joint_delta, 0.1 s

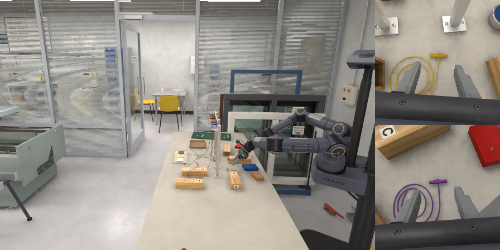R joints 19 76 42 77 57 -44 79, 704 -114 866, 67 0 -74, 0 -100 0, 53. L joints 33 79 58 81 54 -65 83, 674 230 870, 56 24 -80, 39 -92 0, 53. Torso joints 581. Base. Camera -83 1811 1637, 58 -77 -27, -80 -60 1

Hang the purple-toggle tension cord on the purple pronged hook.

R500502500496501502498500 L499502500495501503497500 B500500500
